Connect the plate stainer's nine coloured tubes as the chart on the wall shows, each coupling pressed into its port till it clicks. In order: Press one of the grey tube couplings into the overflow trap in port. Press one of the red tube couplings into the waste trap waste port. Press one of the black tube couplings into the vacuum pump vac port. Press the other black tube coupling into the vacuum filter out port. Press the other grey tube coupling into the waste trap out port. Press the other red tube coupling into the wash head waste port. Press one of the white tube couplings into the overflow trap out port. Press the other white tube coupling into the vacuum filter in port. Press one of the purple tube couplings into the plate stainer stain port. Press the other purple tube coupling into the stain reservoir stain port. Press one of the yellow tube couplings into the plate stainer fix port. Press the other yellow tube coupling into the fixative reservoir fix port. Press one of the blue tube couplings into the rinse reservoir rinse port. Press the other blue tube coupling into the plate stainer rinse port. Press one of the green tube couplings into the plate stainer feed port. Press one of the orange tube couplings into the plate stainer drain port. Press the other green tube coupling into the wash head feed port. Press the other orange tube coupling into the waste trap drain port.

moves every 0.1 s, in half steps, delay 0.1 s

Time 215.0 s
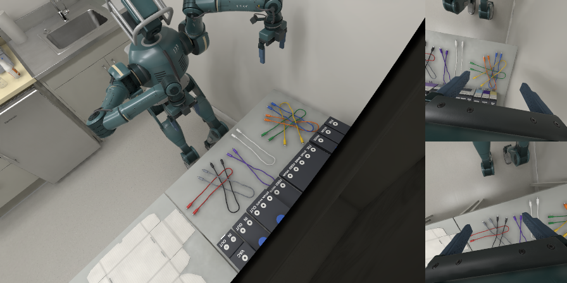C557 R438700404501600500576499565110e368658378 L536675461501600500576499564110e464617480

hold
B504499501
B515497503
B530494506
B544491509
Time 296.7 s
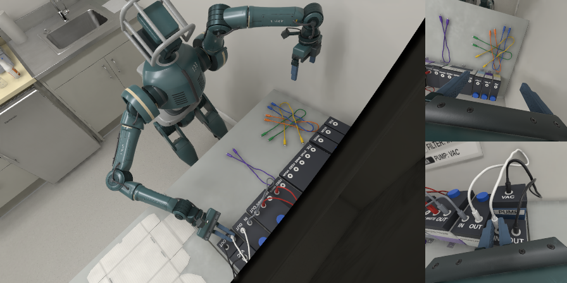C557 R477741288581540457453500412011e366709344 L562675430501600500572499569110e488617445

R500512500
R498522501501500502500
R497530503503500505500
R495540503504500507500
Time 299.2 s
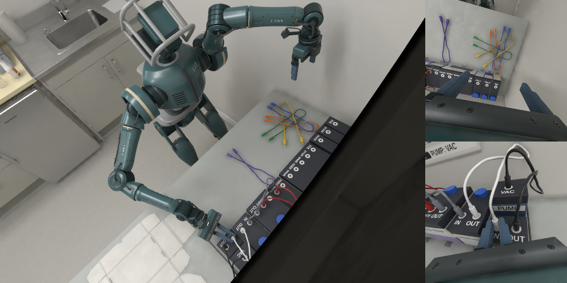C557 R477744288581540457453500412011e367711345 L562675430501600500572500569110e488617445

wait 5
R500494502
hold
hold
hold
R497504503500500500500
R497514503501500504500
R495530505504500507500
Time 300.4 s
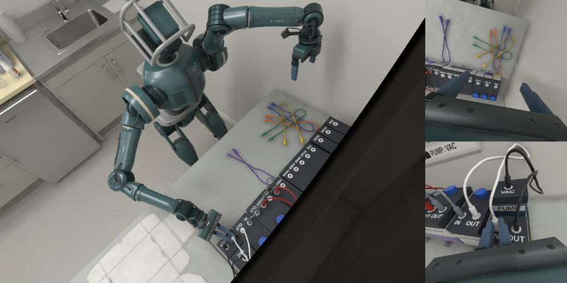C557 R477744288580541457453499412011e367711345 L562675430501600500572499569110e488617445

R492542506506500510500
R492546506
R492544506
R495530505506500508500
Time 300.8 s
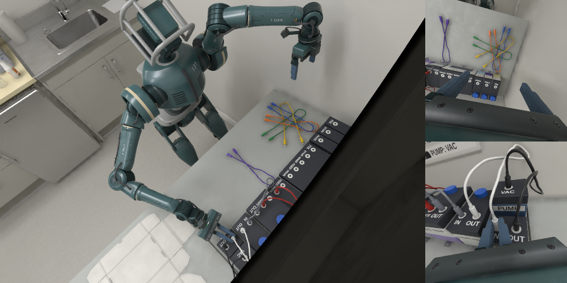C557 R477744288581540457453499412011e367711345 L562675431501600499572500569110e488617445

R497516503505500505500
R500506502501500502500
R500498502500500500500e499492498
R500496502e499490496
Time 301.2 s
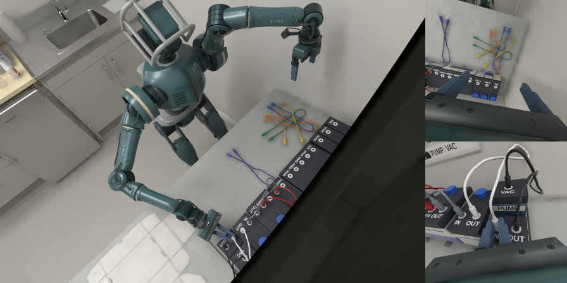C557 R477744288581540457453499412011e367711345 L562675430501600500572499569110e488617445

Re499494498
hold
hold
R500496502500500500510
R500496502500500500508
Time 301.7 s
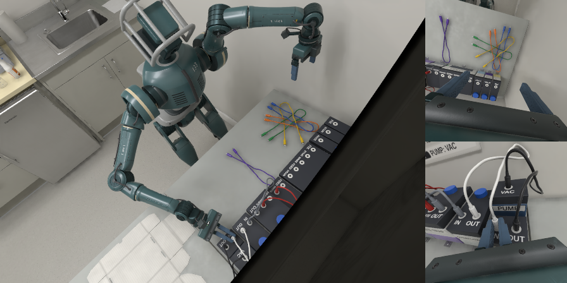C557 R477744288581540457453500412011e367710344 L562675430501600500572499569110e488617445

hold
R493502502
R483486512
R471466526500498502500
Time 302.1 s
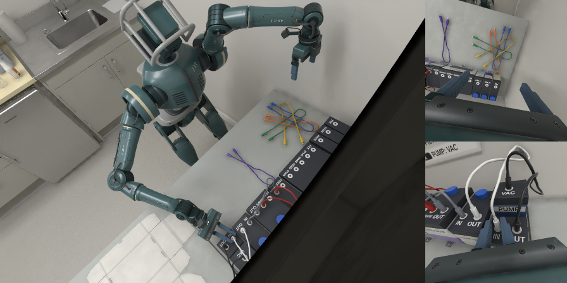C557 R477743288581540457453500412019e365709345 L562675430501600500572499569110e488617445

R463448550494488517500
R459438574488478532506
R467442589482466545500
R480458594481460551500
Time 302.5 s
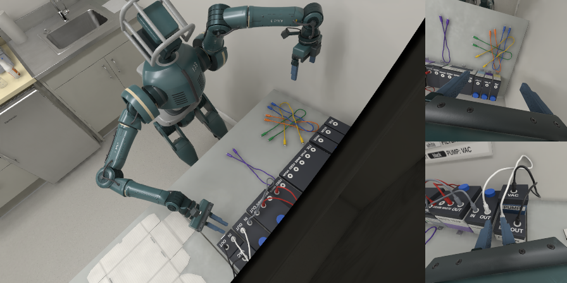C557 R469732300578550462463488408025e355697344 L562675430501600500572500569110e488617445

R495468594482454549500
R502476591482450547500
R507482588484448546500
R509486587487446544500
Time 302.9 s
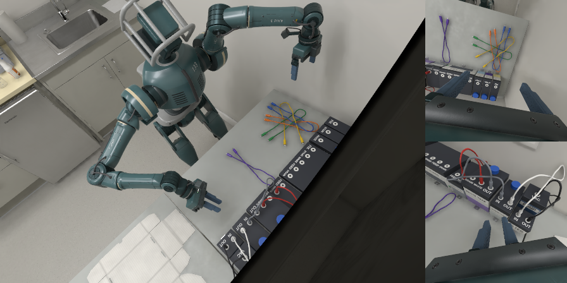C557 R468725319567571477502468405025e358693341 L562675430501600500572499569110e488617445

R513490586490444541500
R515494586492442539500
R516498584495440536500
R516500582498438532500
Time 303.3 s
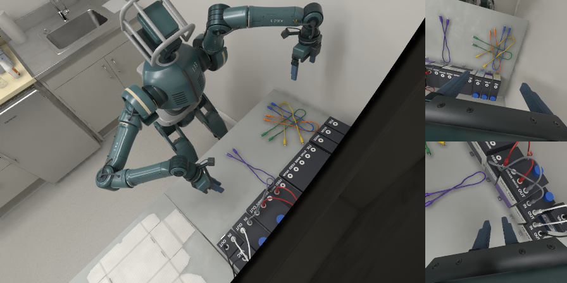C557 R470724337549587495548468418025e373693337 L562675430501600500572499569110e488617445

R519504581501438529500
R519508579503438528500
R521510580506438526500
R521514580509436523500
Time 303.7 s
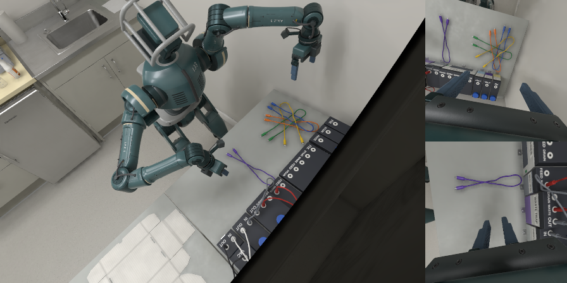C557 R474725354527595513584483449025e391693335 L562675430501600500572499569110e488617445

R521518580514436520500
R521522580516436518500
R522526578519436515500
R522532578524436512500
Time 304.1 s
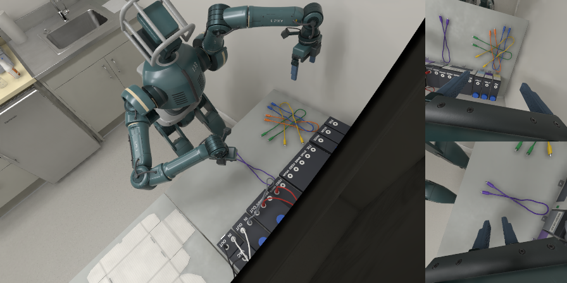C557 R478729371503595530600500492025e409695339 L562675430501600500572499569110e488617445

R522542576526438511500
R521550573529440509500e575528539
R517566570531444508500e566522539
R513576563532450504500e556524539
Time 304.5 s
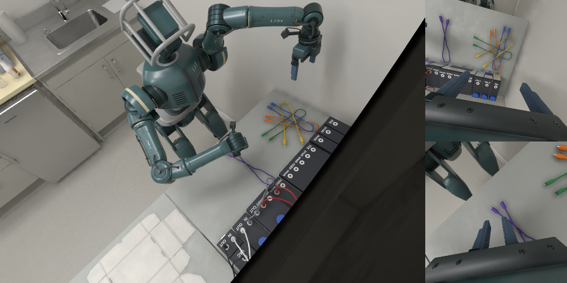C557 R483738387479587544593504536025e424701347 L562675430501600500572499569110e488617445

R506574543522468501500e535530532
R500562525508486500500e513532522
R500536510
R499514504500500500500
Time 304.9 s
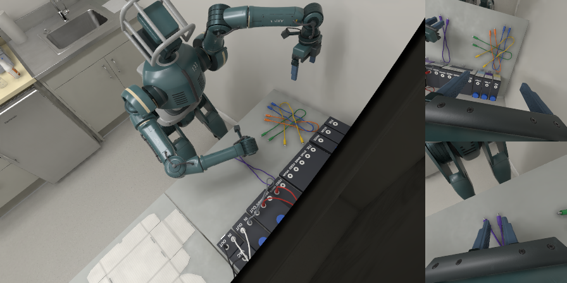C557 R484752395468581549584500555025e429706352 L562675430501600500572499569110e488617445

hold
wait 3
R500500498
hold
hold
